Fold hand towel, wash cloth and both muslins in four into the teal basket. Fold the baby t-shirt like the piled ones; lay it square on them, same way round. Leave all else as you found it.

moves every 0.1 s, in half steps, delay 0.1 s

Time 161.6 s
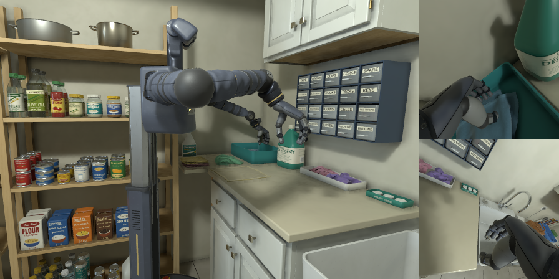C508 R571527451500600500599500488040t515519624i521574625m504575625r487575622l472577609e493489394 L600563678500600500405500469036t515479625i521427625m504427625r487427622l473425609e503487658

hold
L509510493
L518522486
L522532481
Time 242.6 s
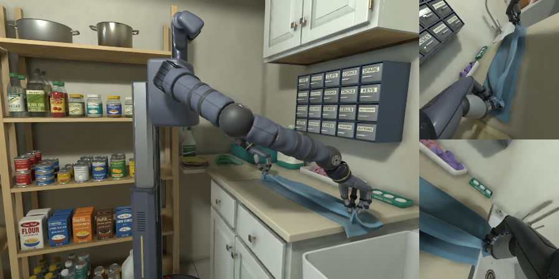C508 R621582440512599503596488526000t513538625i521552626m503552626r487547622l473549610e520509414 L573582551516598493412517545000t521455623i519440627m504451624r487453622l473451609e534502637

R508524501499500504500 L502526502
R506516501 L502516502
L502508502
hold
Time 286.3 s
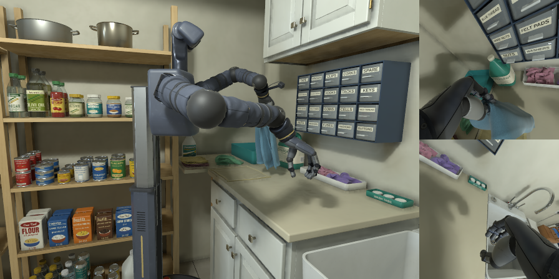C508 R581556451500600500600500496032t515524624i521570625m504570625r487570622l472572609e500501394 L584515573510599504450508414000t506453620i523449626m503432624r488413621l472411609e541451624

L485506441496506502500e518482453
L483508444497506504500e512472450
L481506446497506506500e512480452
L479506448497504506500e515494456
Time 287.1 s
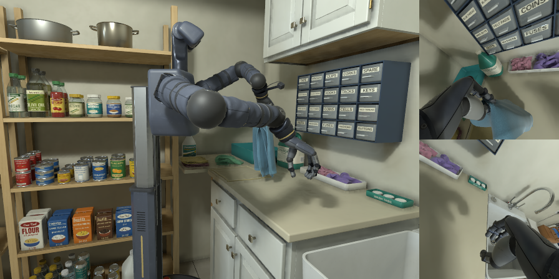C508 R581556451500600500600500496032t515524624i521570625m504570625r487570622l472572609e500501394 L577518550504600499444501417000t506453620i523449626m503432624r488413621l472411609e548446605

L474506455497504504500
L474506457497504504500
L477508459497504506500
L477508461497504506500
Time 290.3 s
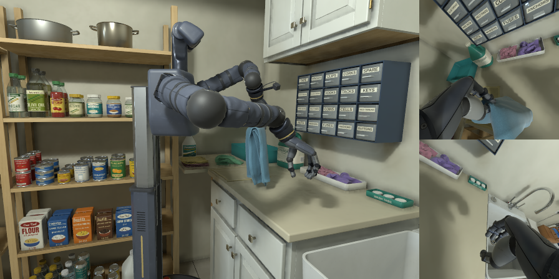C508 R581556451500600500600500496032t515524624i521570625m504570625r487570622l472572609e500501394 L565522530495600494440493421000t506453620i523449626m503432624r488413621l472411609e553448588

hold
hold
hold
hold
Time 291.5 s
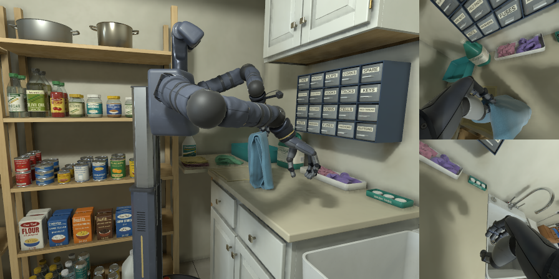C508 R581556451500600500600500496032t515524624i521570625m504570625r487570622l472572609e500501394 L569531531494600493440491421000t506453620i523449626m503432624r488413621l472411609e555453589

L517530506498500500500
L519530506498502500500
L521530507
L521530507498502502500
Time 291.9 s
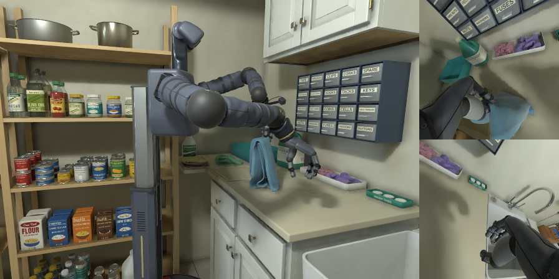C508 R581556451500600500600500496032t515524624i521570625m504570625r487570622l472572609e500501394 L573538532494599492440490421000t506453620i523449626m503432624r488413621l472411609e557457590

L523530509
L527530509500502500500
L527530509
L530530510498502500500e503512506
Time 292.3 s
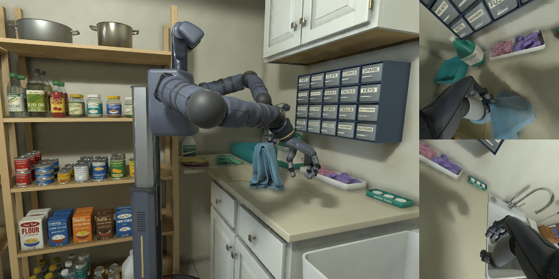C508 R581556451500600500600500496032t515524624i521570625m504570625r487570622l472572609e500501394 L578545534493599491439489422000t506453620i523449626m503432624r488413621l472411609e558462591

L532530510
L532528510500502500500
L532528510500504500500
L534530512
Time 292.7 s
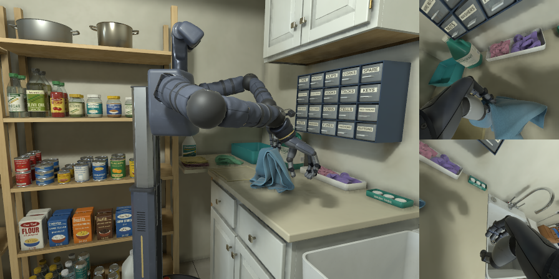C508 R581556451500600500600500496032t515524624i521570625m504570625r487570622l472572609e500501394 L585551536493599491438488422000t506453620i523449626m503432624r488413621l472411609e559465592

L534528512498502500500
L534528512
L534528512498502500500
L534528512
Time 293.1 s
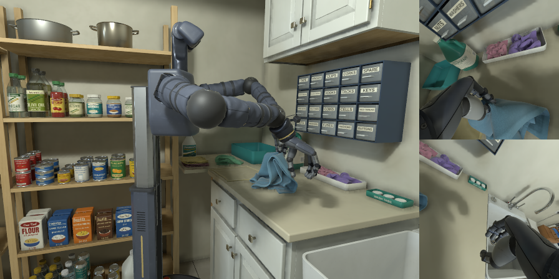C508 R581556451500600500600500496032t515524624i521570625m504570625r487570622l472572609e500501394 L592558539492599490437487423000t506453620i523449626m503432624r488413621l472411609e560470593

L532528510500504500500
L532526510500504500500
L532526510498504500500
L532526512500504500500e502514498
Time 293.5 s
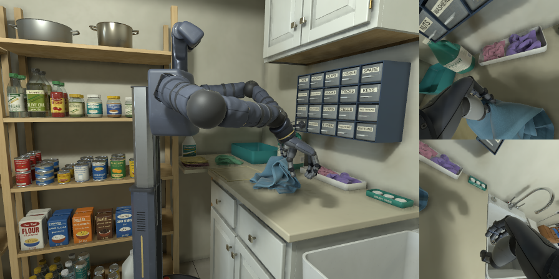C508 R581556451500600500600500496032t515524624i521570625m504570625r487570622l472572609e500501394 L599564541491599490435486425000t506453620i523449626m503432624r488413621l472411609e561475593

L532526510500504500500e503514492
L531524508500506498500
L532524510
L530524510500504500500
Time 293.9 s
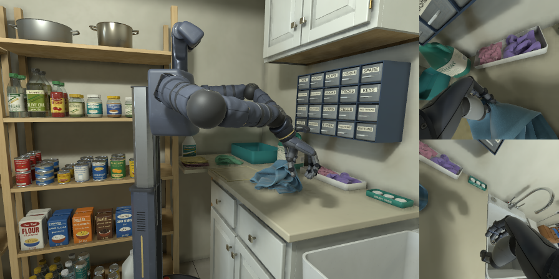C508 R581556451500600500600500496032t515524624i521570625m504570625r487570622l472572609e500501394 L606569543491599490433486427000t506453620i523449626m503432624r488413621l472411609e561478592

L530522510500504500500
L529522508500506500500
L529520508
L527520509500504498500
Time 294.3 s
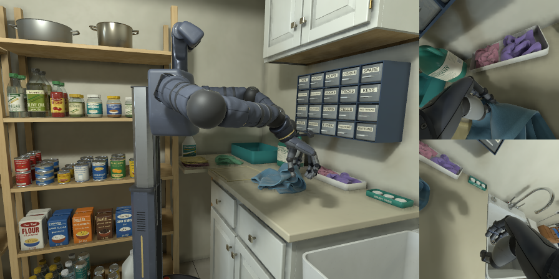C508 R581556451500600500600500496032t515524624i521570625m504570625r487570622l472572609e500501394 L613574545490599490431486429000t506453620i523449626m503432624r488413621l472411609e561483591

L527520509500504498500
L528518511500504500500
L525516509500504500500
L523516507
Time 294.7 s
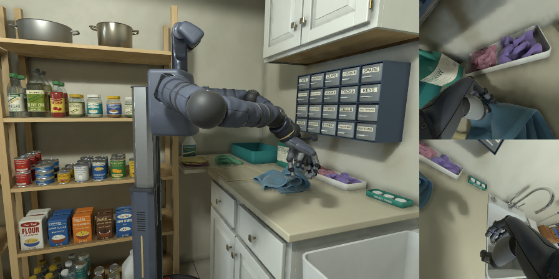C508 R581556451500600500600500496032t515524624i521570625m504570625r487570622l472572609e500501394 L619579547490599491429486431000t506453620i523449626m503432624r488413621l472411609e562487590

L523516507500504498500
L521512507e501506490
L513506504e501502492
hold
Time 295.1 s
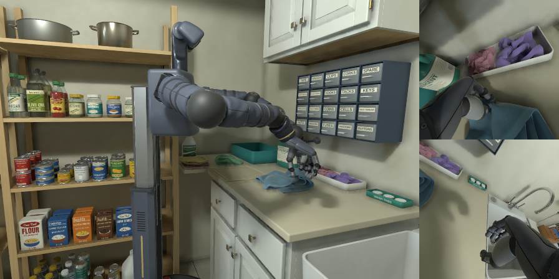C508 R581556451500600500600500496032t515524624i521570625m504570625r487570622l472572609e500501394 L623582549490599491427487432000t506453620i523449626m503432624r488413621l472411609e562490588

hold
L498500500
hold
hold
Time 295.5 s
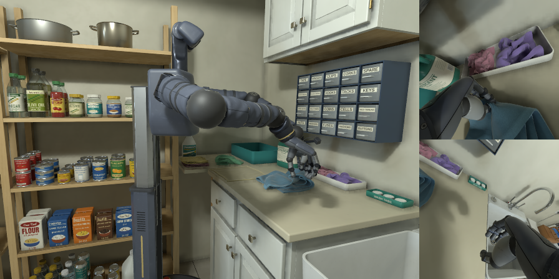C508 R581556451500600500600500496032t515524624i521570625m504570625r487570622l472572609e500501394 L623582549491599491427487432000t506453620i523449626m503432624r488413621l472411609e562490588

L502500502500506500500t511485494i496516493m501510500r499506501l500507502
L502502502500510502500t511519505i498490499m501507502r499520501l501523500
L502502500500512502500t513522504i496483498m501508501l500522500
L502504500500512500500t514523504i494481498m501508500
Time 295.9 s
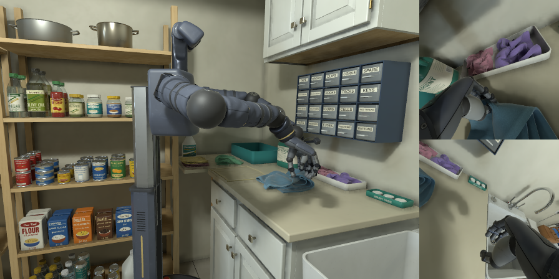C508 R581556451500600500600500496032t515524624i521570625m504570625r487570622l472572609e500501394 L624582549489599491425486436004t509461623i524447625m504435626r487425623l473427611e562490588

L502504502500512500500t510513501i494485498r501508499l500504499
L502504502500514500500t499501500i498491500m500503500l500504500
L502502500500514500500t495487497i501504501m500502498r500508499l500505500
L502502500500514500500t496476494i502513500m500503497r500506500
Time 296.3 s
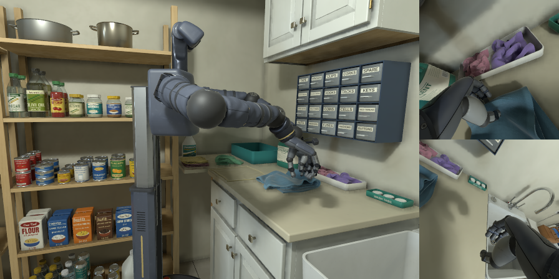C508 R581556451500600500600500496032t515524624i521570625m504570625r487570622l472572609e500501394 L624583549489599492418486444026t520476625i518428624m504442626r488437622l472436609e562491590

L502502502498512500500t497495500i502502502m500496500r500499500l500498500e498512516
L500502502498510500500i501501501r500497500
Lt499502500m500501500r500501500l500501500
Lt500490496i500507498m500506498r500505500l500505500
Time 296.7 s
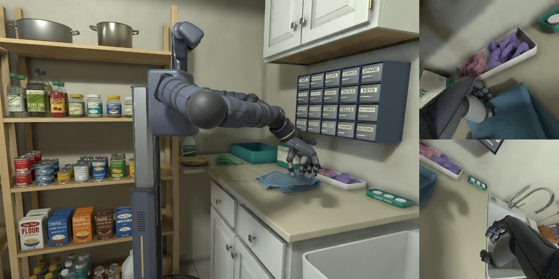C508 R581556451500600500600500496032t515524624i521570625m504570625r487570622l472572609e500501394 L624583549488599493414486451015t516467624i521434625m504439625r487438622l472436609e561492593

Lt501486495i500508498m500507498
Lt500493498i500504499m500503499r500503500
Lt500499500i500501500m500502500
Lt500501501i500499500r500501500l500501500
Lt500502501m500501500
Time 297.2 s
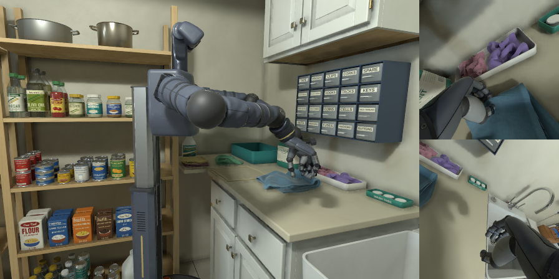C508 R581556451500600500600500496032t515524624i521570625m504570625r487570622l472572609e500501394 L625583549488599493414486451006t516462622i521439624m504443625r487443622l472441609e561492593

L500500500t500498500i500501500m500502499r500501500l500501500
L500502500t500492498i500504499m500503499r500501500l500501500
L500504500t500490497i500505499m500504499
L500504500r500501500l500501500
L500504500i500505499m500505498r500502500l500501500
